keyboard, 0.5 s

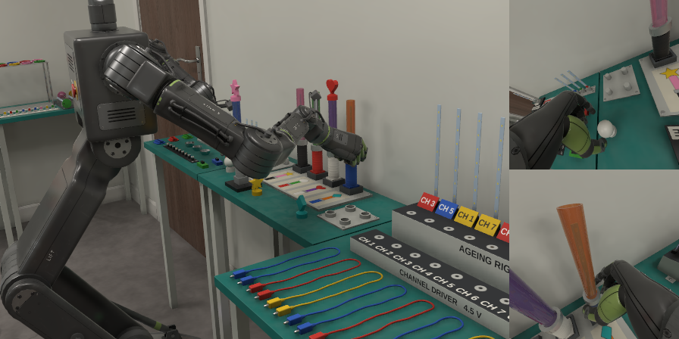R 240 492 1590, 20 74 64, 95 0 -30, 26, tips 14 18 124, 15 76 126, 6 43 74, -10 40 65, -22 40 58. L -112 527 1869, 0 100 0, -58 0 -81, 33, tips 15 -14 124, 15 -80 125, 6 -43 74, -10 -40 66, -22 -39 59. Base. Camera 1352, -2 31 95, 100 6 0

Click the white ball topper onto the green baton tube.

R> a13 r14 s31 k3 q3 j1 x11 thumb 1 9 1 index 0 -6 0 L> a1 f26 s1 x8 thumb 0 -8 0 index 0 7 0 middle -1 0 0 little 1 0 0
